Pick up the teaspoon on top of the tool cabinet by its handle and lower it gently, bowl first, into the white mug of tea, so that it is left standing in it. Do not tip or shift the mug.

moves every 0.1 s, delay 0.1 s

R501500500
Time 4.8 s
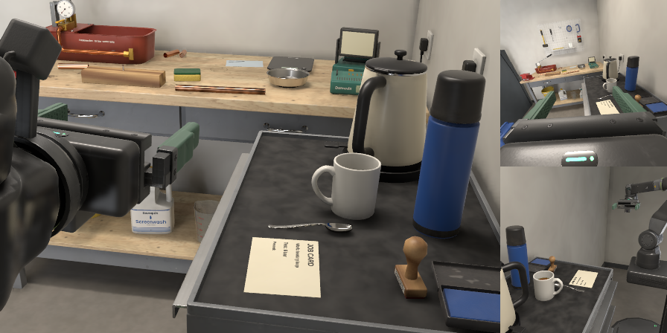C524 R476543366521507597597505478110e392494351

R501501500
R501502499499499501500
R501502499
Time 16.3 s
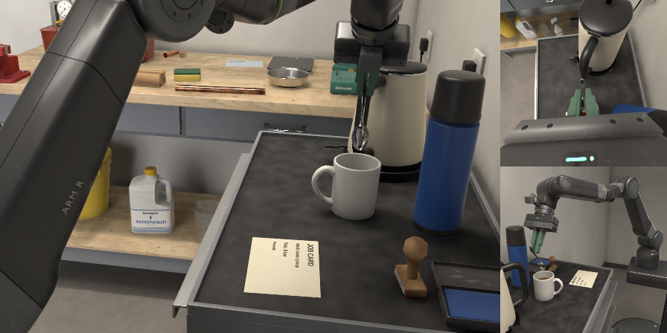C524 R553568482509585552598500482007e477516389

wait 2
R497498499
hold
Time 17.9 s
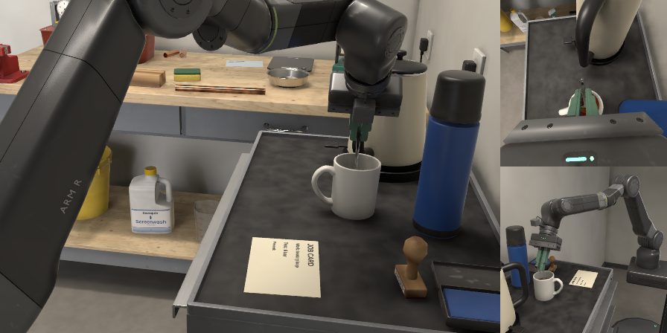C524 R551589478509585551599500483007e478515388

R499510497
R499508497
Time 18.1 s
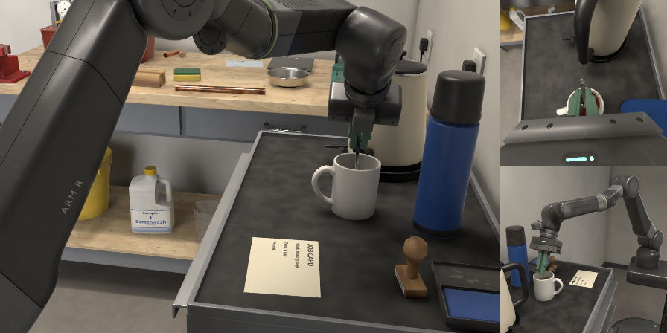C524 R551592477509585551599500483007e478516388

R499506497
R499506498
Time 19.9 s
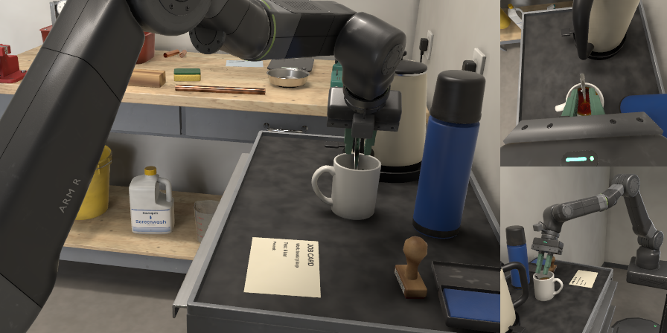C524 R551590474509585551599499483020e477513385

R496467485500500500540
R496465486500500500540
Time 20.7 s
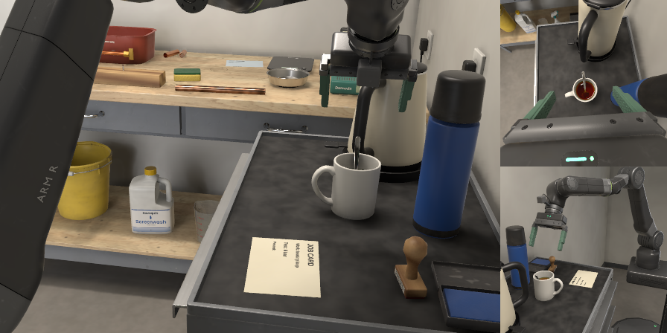C524 R549569467509585551599499483110e472506378

hold
hold
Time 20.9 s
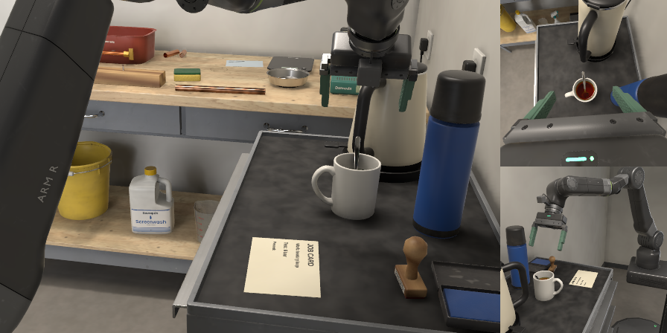C524 R549569467509585551599499483110e472506378

hold
hold
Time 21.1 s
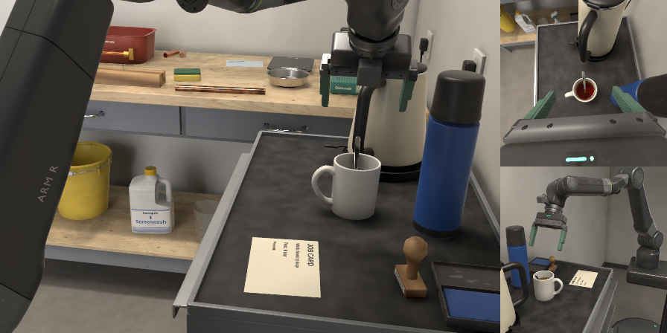C524 R549569467509585551599499483110e472506378

hold
hold
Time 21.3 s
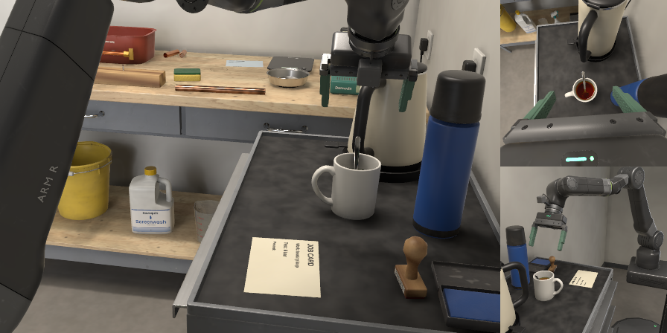C524 R549569467509585551599499483110e472506378

hold
hold
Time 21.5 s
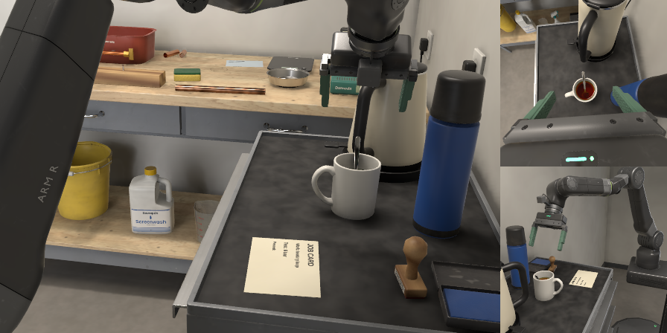C524 R549569467509585551599499483110e472506378

hold
hold
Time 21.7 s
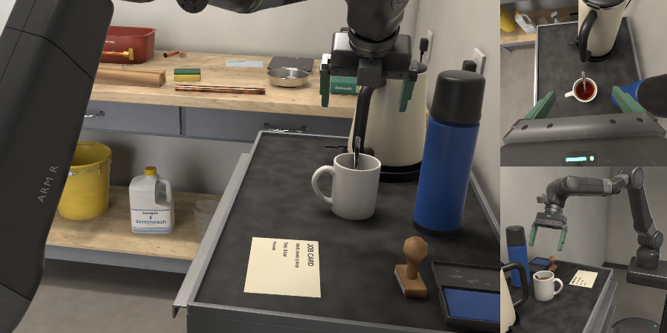C524 R549569467509585551599499483110e472506378

hold
hold
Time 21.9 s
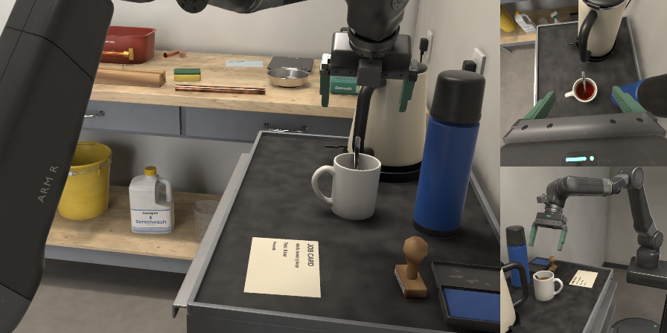C524 R549569467509585551599499483110e472506378

hold
hold
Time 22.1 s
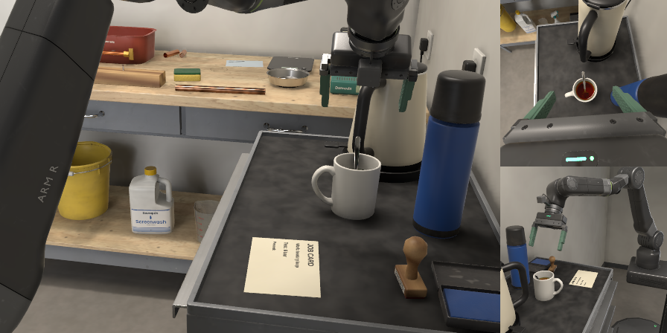C524 R549569467509585551599499483110e472506378

done
